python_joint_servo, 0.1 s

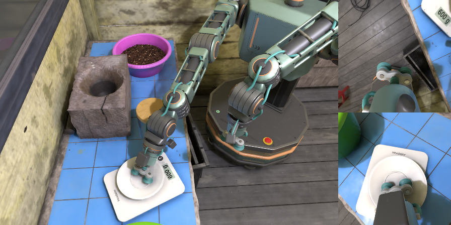R joints 96 -16 9 23 14 -32 -4, 849 -43 588, 64 8 -77, 11 -99 -1, 40. L joints 137 -4 19 84 17 -53 4, 603 120 678, 0 0 -100, 0 -100 0, 40. Torso joints 296. Camera 1067 274 1322, -50 -44 -75, -66 75 0
right.servo_j([1.683, -0.280, 0.166, 0.404, 0.252, -0.560, -0.073])
right.gripper.move(0.040)
left.servo_j([2.400, -0.072, 0.337, 1.466, 0.294, -0.927, 0.061])
left.gripper.move(0.040)
torso.move(0.296)

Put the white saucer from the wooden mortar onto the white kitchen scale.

right.servo_j([1.671, -0.283, 0.159, 0.385, 0.250, -0.567, -0.071])
left.servo_j([2.398, -0.072, 0.337, 1.464, 0.294, -0.928, 0.061])
